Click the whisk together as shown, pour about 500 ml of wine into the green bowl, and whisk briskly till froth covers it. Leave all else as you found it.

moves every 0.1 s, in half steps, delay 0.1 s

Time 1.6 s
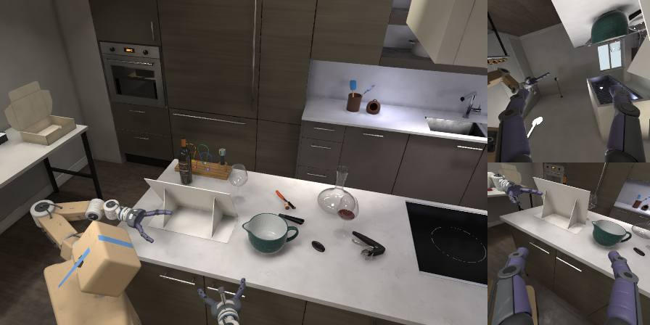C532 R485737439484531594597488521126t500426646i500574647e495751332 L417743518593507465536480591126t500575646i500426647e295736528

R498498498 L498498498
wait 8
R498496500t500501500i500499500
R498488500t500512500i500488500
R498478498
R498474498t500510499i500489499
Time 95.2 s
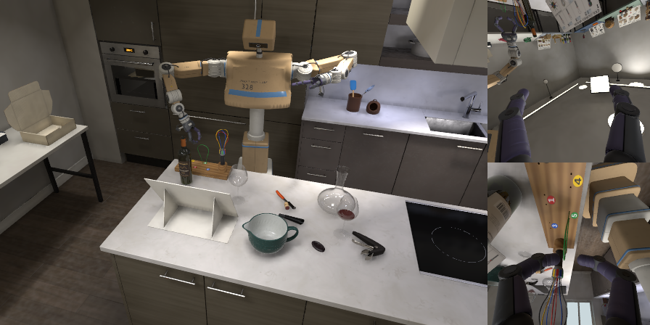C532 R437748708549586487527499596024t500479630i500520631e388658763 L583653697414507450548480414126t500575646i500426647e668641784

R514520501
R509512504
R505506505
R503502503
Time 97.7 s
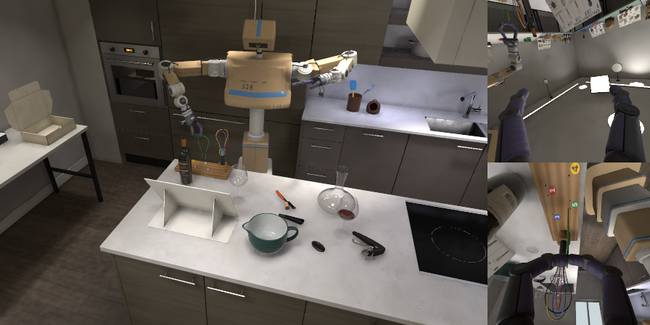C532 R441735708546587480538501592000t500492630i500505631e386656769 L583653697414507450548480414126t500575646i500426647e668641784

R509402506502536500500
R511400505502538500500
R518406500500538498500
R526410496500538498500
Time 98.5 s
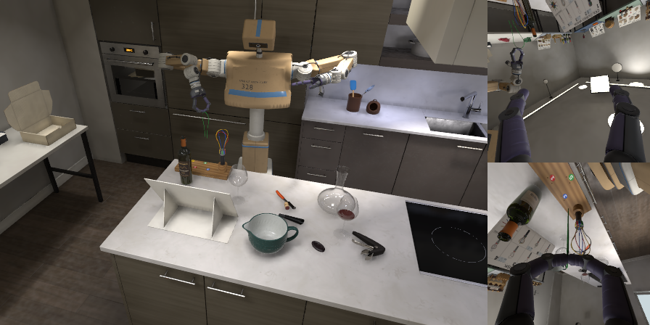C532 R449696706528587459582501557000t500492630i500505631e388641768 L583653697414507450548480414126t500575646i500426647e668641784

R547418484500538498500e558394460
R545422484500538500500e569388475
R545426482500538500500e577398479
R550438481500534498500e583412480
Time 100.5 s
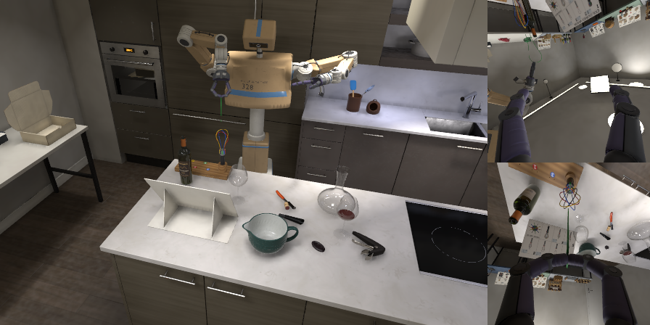C532 R474670693502586450600500504000t500492630i500505631e424602750 L583653697414507450548480414126t500575646i500426647e668641784

hold
hold
R497504505
R496514507500502498500
R496528507
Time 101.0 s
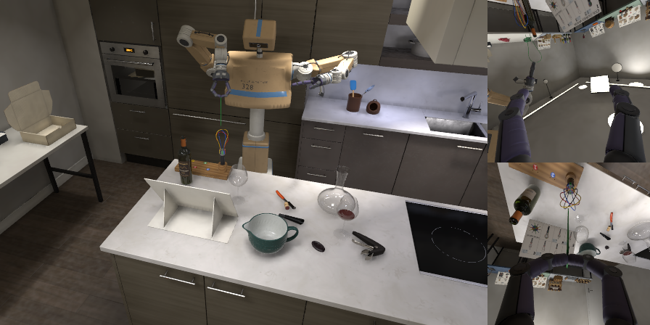C532 R473671693502586450600500504000t500492630i500505631e423602750 L583653697414507450548480414126t500575646i500426647e668641784

R496540507499500496500
R496558507
R495568505
R497576503e509526463
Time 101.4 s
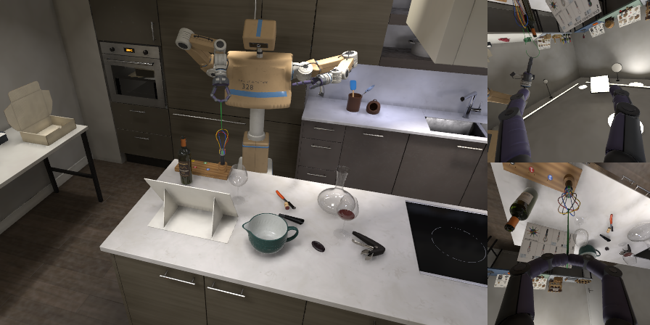C532 R473680694503586450600498503000t500492630i500505631e422606746 L583653697414507450548480414126t500575646i500426647e668641784

R499576504
R499578506
R499576504
R497568503
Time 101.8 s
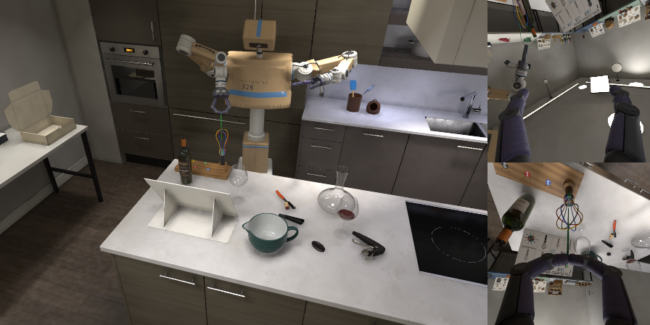C532 R473697694503586450600498503000t500492630i500505631e424613737 L583653697414507450548480414126t500575646i500426647e668641784

R497554503
R497536503
R497516503
R497506503
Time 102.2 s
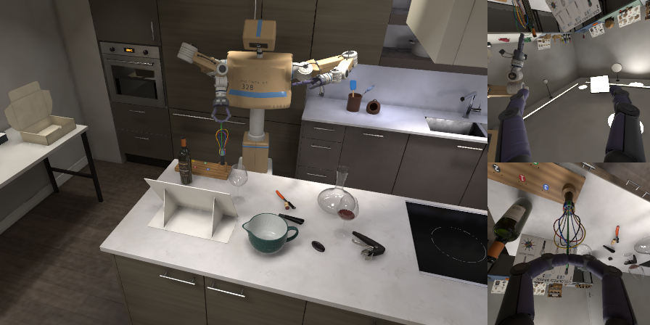C532 R473709694503586450600498503000t500492630i500505631e426620730 L583653697414507450548480414126t500575646i500426647e668641784

R497502503
R497500503
R497500503
hold
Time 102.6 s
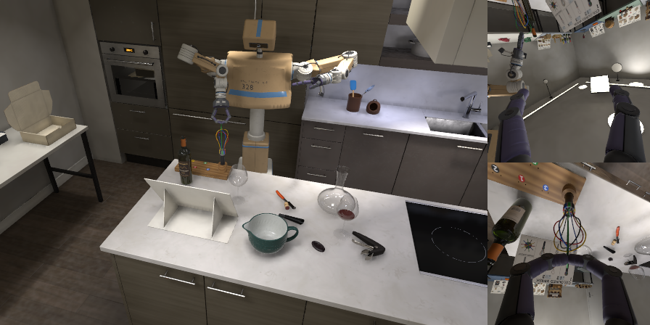C532 R473711694503586450600498503000t500492630i500505631e426621729 L583653697414507450548480414126t500575646i500426647e668641784

hold
hold
R500498502500502500500
R502502502
R502504502500502498500
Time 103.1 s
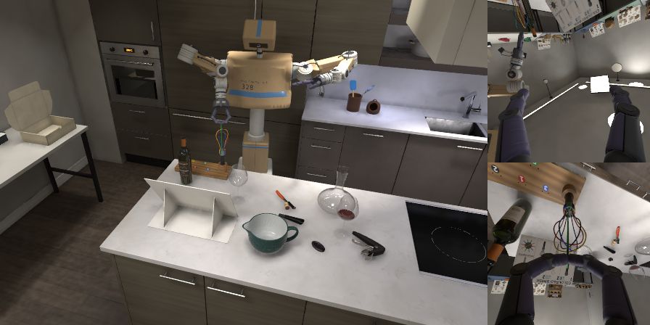C532 R473711694503586450600498503000t500492630i500505631e426621729 L583653697414507450548480414126t500575646i500426647e668641784

R502506502
R500508502
R497508503498500500500e507502495
R497508503
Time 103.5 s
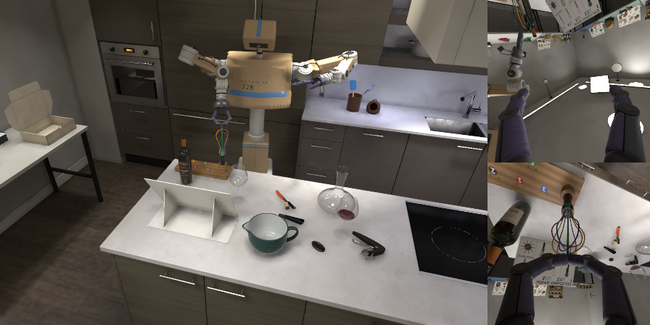C532 R474713694503586450600497502000t500492630i500505631e427623727 L583653697414507450548480414126t500575646i500426647e668641784

R497508503
R497510503
R497510503
R498508502
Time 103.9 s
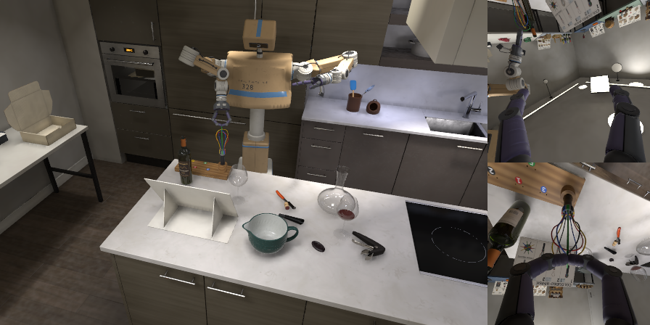C532 R474715694503586449600497502000t500492630i500505631e428624726 L583653697414507450548480414126t500575646i500426647e668641784

R499508504
R499508504
R497510503
R496514501
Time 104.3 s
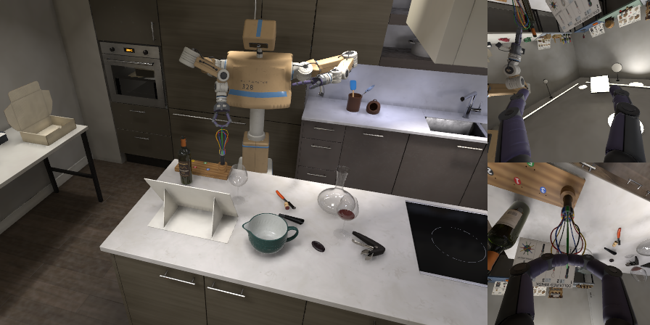C532 R474717694503586449600497502000t500492630i500505631e429625725 L583653697414507450548480414126t500575646i500426647e668641784

R496516501
hold
R496498501t500504500i500493498
hold
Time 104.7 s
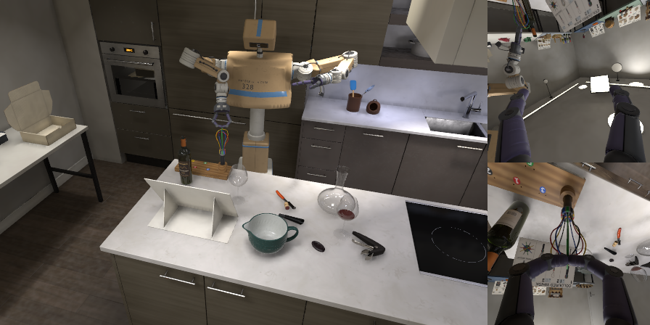C532 R474717694503586449600497502000t500492628i500505629e429626725 L583653697414507450548480414126t500575646i500426647e668641784

hold
hold
Rt500505497i500492495
hold
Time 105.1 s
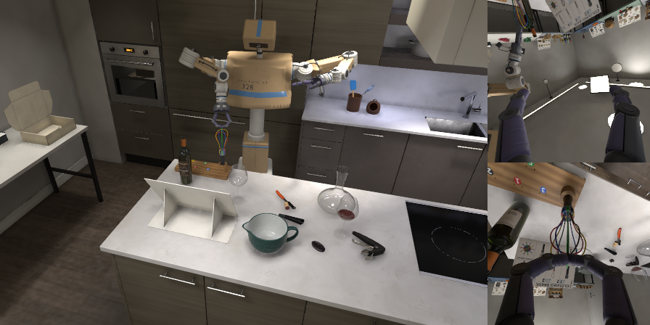C532 R474717694503586449600497502000t500492630i500505631e428625725 L583653697414507450548480414126t500575646i500426647e668641784

Ri500490494
R498498502
Rt500506496i500489493
hold
hold
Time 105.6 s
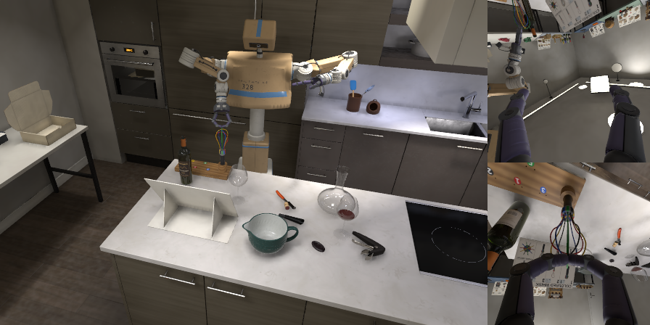C532 R474717694503586449600497502000t500492630i500505630e428625725 L583653697414507450548480414126t500575646i500426647e668641784

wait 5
Rt500503498i500494497
Rt500500499i500499500
Rt500497500i500502500
Rt500495500i500505500
Rt500491500i500511500
Rt500489501i500514500
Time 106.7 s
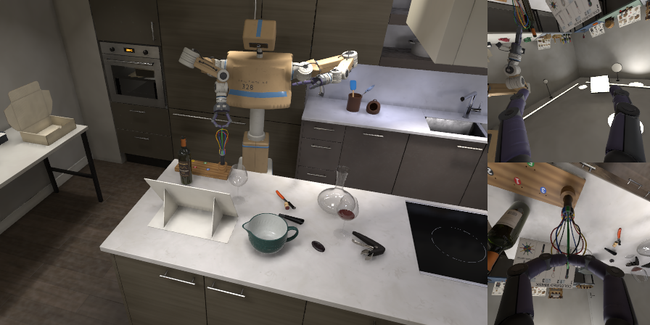C532 R474717694503586449600497502003t500488630i500508630e428625725 L583653697414507450548480414126t500575646i500426647e668641784

Rt500493500
Ri500506500
Rt500499500
hold
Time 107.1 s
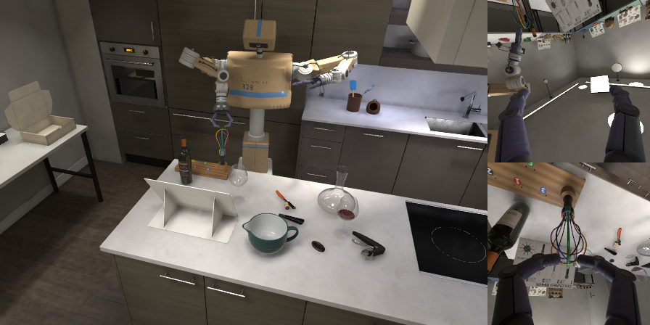C532 R474717694503586449600497502024t500479630i500520630e428625725 L583653697414507450548480414126t500575646i500426647e668641784

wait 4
R499494506
R499480506
R497464505
R496446507
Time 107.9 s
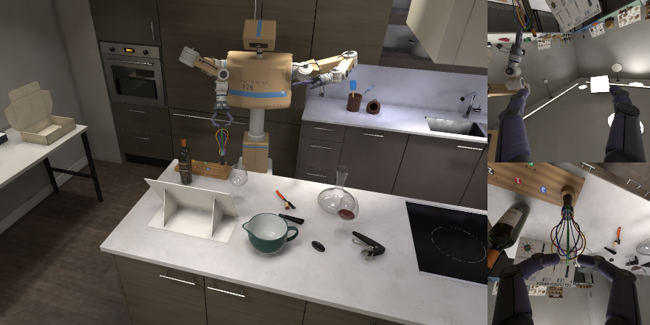C532 R474714694503586449600497502024t500479630i500520630e428624726 L583653697414507450548480414126t500575646i500426647e668641784

R499434506
R501428496
R505430479
R510444449
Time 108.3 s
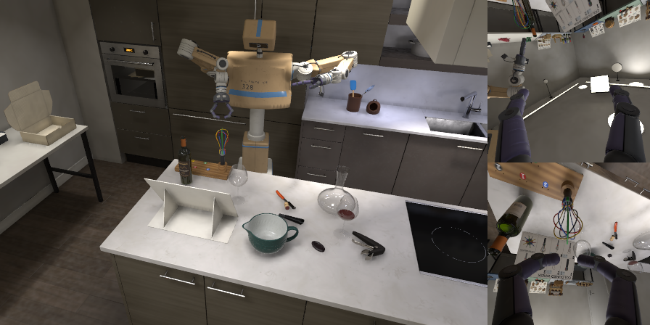C532 R474700694503586449600497502024t500479630i500520630e426616733 L583653697414507450548480414126t500575646i500426647e668641784

R514460423e516496493
R517472407
R518476402
R518478404
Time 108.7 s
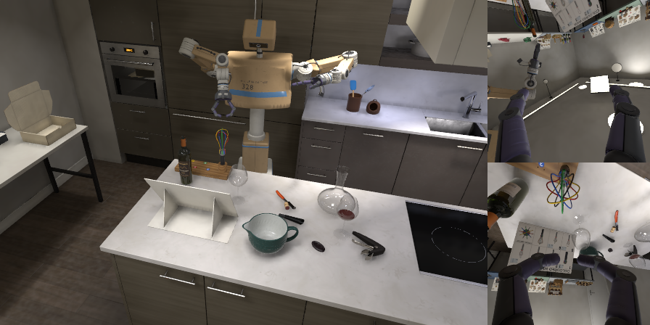C532 R478693676503587450600497502024t500479630i500520630e428614733 L583653696414507450548480414126t500575646i500426647e668641784

R518478406
R517480407
R514482419e557508476
R510488441
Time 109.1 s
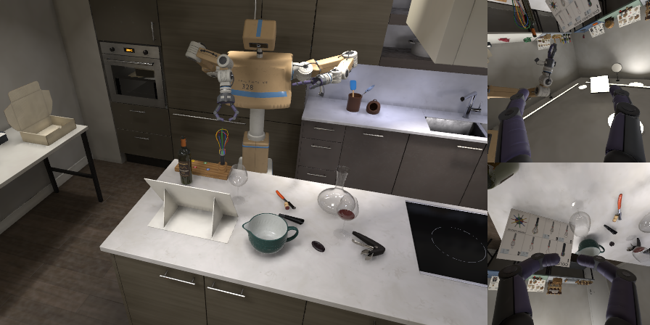C532 R482689655504587451600497502024t500479630i500520630e438617726 L583653697414507450548480414126t500575646i500426647e668641784

R506490466
hold
R496498501
R495498503
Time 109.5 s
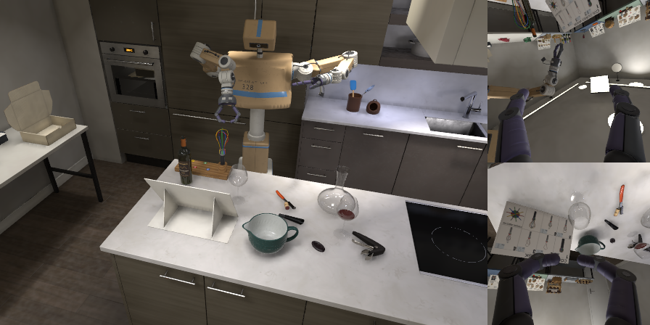C532 R484687649503586450600497502024t500479630i500520630e444618724 L583653697414507450548480414126t500575646i500426647e668641785

hold
B500502501
B502509506
B504521513
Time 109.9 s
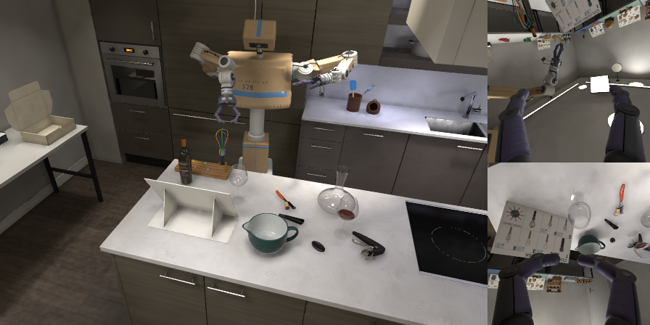C532 R484687648504586449600497502024t500479630i500520630e445618724 L584653697414507450548480415126t500575646i500426647e668641785

B506533521
B507544528
B508552533
B509558537
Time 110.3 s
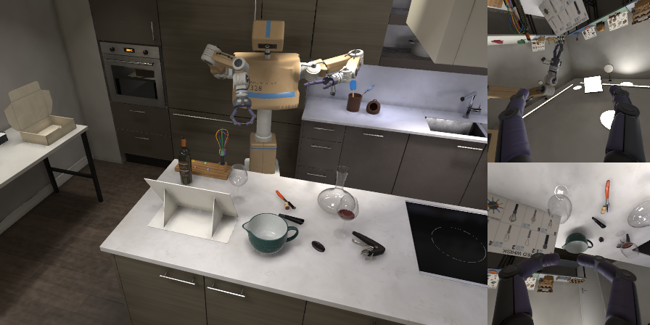C532 R509687642507586450600497509024t500479630i500520630e462618716 L605653697418507444554480418126t500575646i500426647e681641790

B510561540
B510563540
B510562539
B509556536
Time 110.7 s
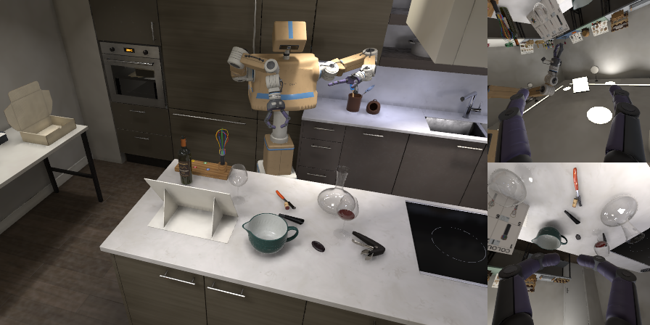C532 R553687635513586451598497521024t500479630i500520630e496618703 L641653701425507435563480425126t500575646i500426647e705641802

B508550532
B507541526
B505530519
B503518511
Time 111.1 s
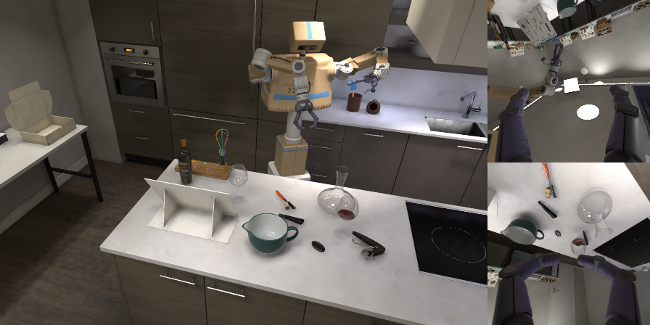C532 R586687633517586452596497529024t500479630i500520630e524618695 L669653707431507428570480431126t500575646i500426647e724641814

hold
hold
hold
hold
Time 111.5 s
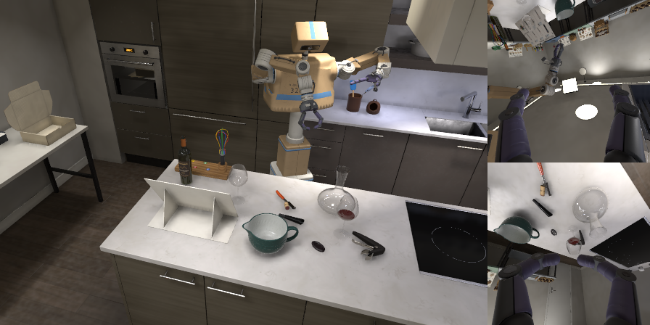C532 R589687633518586452595497530024t500479630i500520630e530618694 L671653708432507427570480432126t500575646i500426647e728641816

hold
hold
hold
hold
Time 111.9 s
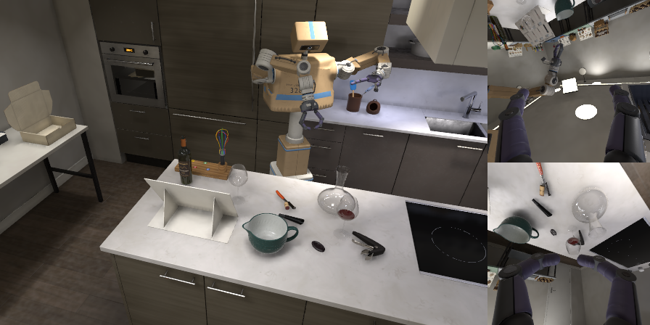C532 R590687633518586452595497531024t500479630i500520630e531618694 L672653708432507427570480432126t500575646i500426647e727641816

R493498503 L493496503
Rt500496505i500504505
Rt500483513i500519514
Rt500465517i500539517
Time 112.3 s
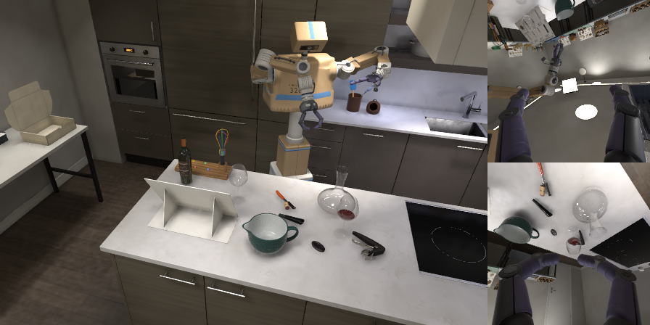C532 R590687633518586452595497531029t500477633i500522633e531618694 L671653708432507427570480432126t500575646i500426647e727641816

Rt500456511i500542511
Ri500535503
Rt500480498i500520498
hold
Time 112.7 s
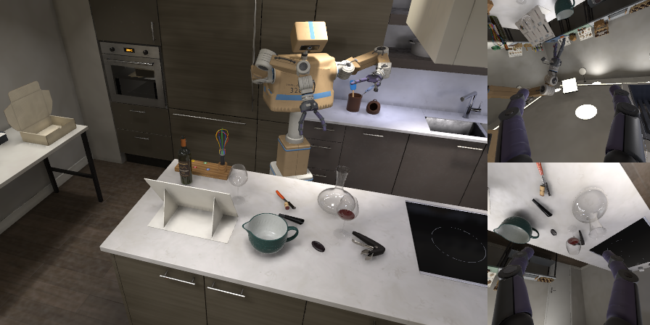C532 R590687633518586452595497531120t500432648i500569648e531618694 L672653708432507427570480432126t500575646i500426647e727641816

Ri500503499
Rt500502500i500497500
R491490504506500493500t500515500i500488500
R480480506514498485500t500513500i500488500
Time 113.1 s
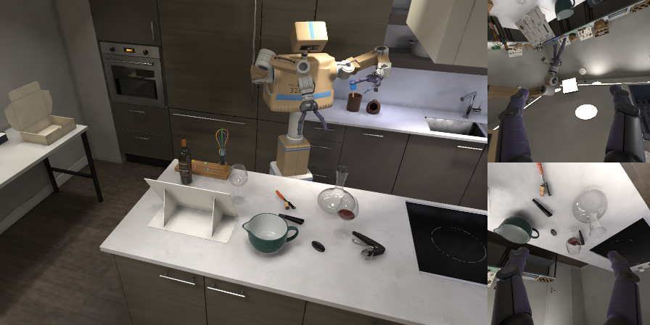C532 R590687633518586453595497531126t500428646i500571647e531618694 L672653708432507427570480432126t500575646i500426647e727641816

R463466508528498469500t500510499i500489499
R448452511541498454500t500504499i500496499
R437444514547496447500t500501500i500499500
R433440515552496442500t500499501i500493501
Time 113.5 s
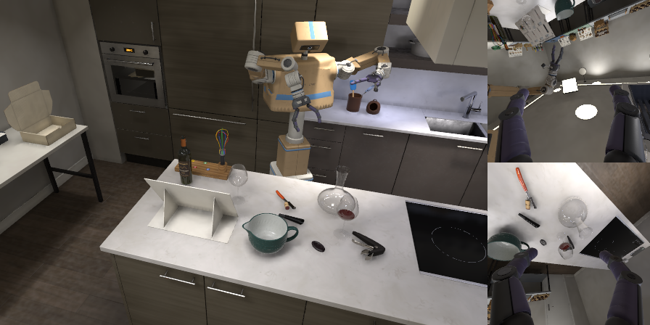C532 R582679635541587473590466527100t500442646i500559646e516620694 L671653708432507427570480432126t500575646i500426647e727641816

R434448518555498441500t500501500i500498500
R434458520555504441500t500501500i500495500
R428468520555510441500t500502500i500502500
R425478524554512445500
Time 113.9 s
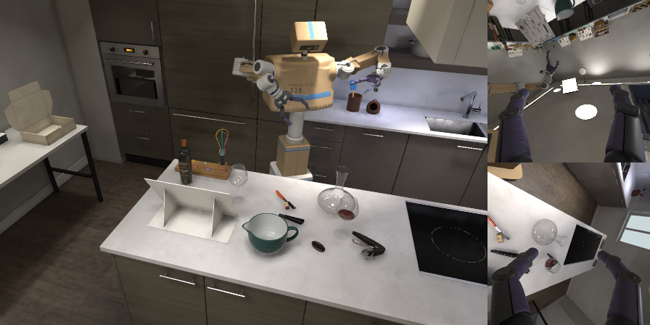C532 R569669639575566503566425504096t500442646i500555647e501628694 L672653708432507427570480432126t500575646i500426647e727641816

R422486527556516445500i500502500
R421492529557518447500
R424496528554520451500
R430500527547522455500e425604548
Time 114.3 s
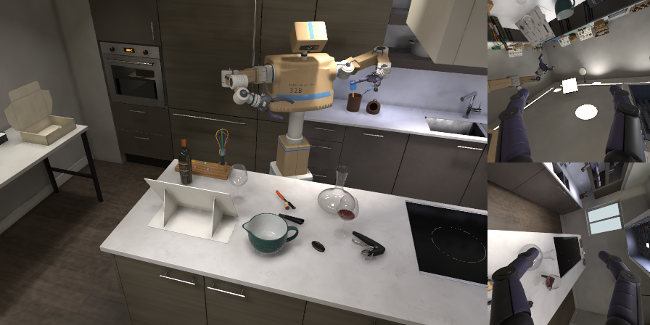C532 R553665644595529511531412463097t500443647i500557647e485644697 L671653708432507427570480432126t500575646i500426647e727641816

R436502526541522462500e431600560
R443502524534520469500
R450504521531520472500
R454504520529518474500
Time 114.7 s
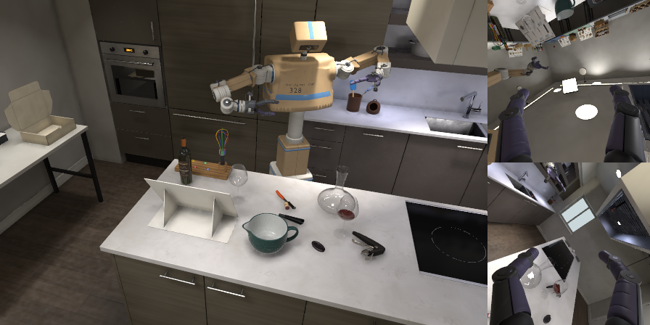C532 R540665649600502499501422437097t500443647i500557647e471664709 L671653708432507427570480432126t500575646i500426647e727641816

R454504520528518476500
R454508522528520478500
R451510524528522478500
R452506522526522477500
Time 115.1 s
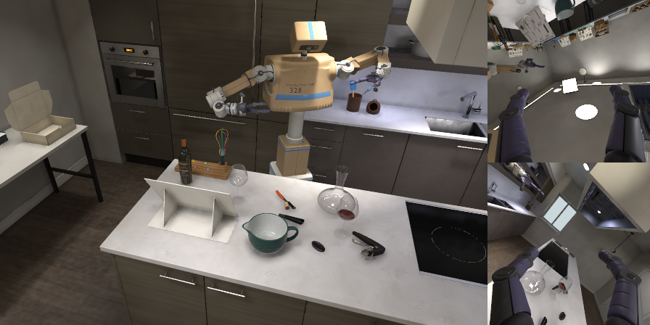C532 R530667652598488483479439424097t500443647i500557647e465679723 L671653708431507428570480432126t500575646i500426647e728641816

R443510526529526474500
R423518532536536469500
R408526536540544470500
R398532542542550471500
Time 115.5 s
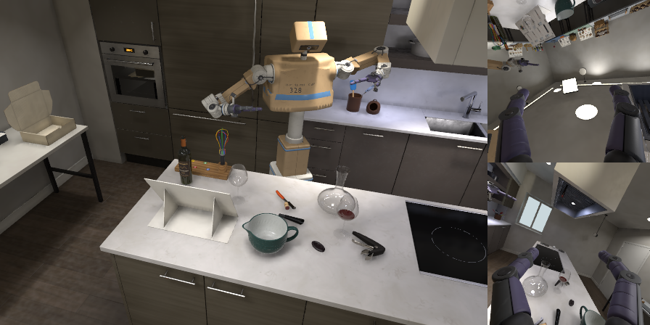C532 R515670657587477456450465420097t500443647i500557647e467697740 L671653708431507428570480432126t500575646i500426647e728641816

R396536542539552472500
R398538540536550476500
R403542537531548480500
R406544534528548486500
